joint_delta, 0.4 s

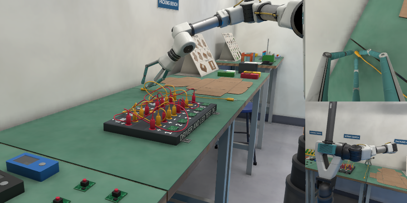R joints 113 54 -121 96 -123 43 64, 752 -296 830, 70 -2 -72, -72 2 -70, 23, tips 0 -18 199, 15 9 199, -15 9 199. Torso joints 252. Base. Camera 108 947 1102, 42 -87 -25, -90 -44 1

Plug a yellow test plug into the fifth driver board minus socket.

R475487505484481493520495t500504500i498498500m503498500 B500500500
